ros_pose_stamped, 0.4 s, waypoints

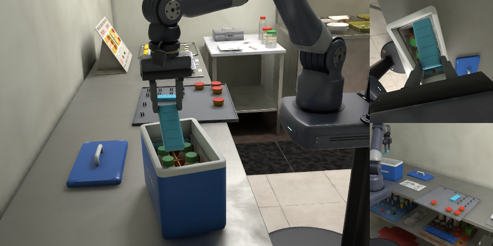R 551 331 295, 1 -1 -100, 99 16 1, 46. Base. Camera 541 1224 629, -3 -92 -39, -100 5 -4
pose: {position: {x: 0.5513, y: 0.3307, z: 0.2948}, orientation: {x: 0.648, y: 0.762, z: 0.002, w: 0.007}}
gripper: {position: 0.0457}
base: {forward: 0.0000, left: 0.0000, turn_left: 0.000}

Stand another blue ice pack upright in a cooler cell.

pose: {position: {x: 0.5481, y: 0.3413, z: 0.2528}, orientation: {x: 0.630, y: 0.776, z: -0.003, w: 0.003}}
gripper: {position: 0.0428}
base: {forward: 0.0000, left: -0.0001, turn_left: 0.000}
